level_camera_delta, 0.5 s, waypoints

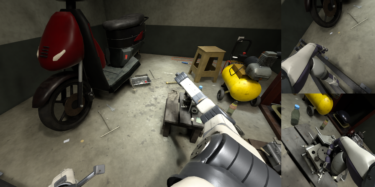R 373 548 690, 7 100 6, 98 -8 16, 0, tips 17 35 106, 20 54 108, 7 44 65, -9 41 57, -21 40 52. L -238 540 144, 0 100 0, 69 0 -72, 96, tips 15 12 123, 21 -106 124, 4 -106 125, -13 -107 122, -28 -104 102. Base. Camera 887, 0 59 81, 100 0 0

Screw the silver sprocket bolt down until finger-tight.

R499501500500507500500t500501500i500499500m500501498r499501499l500500499 L500500500 B500500500
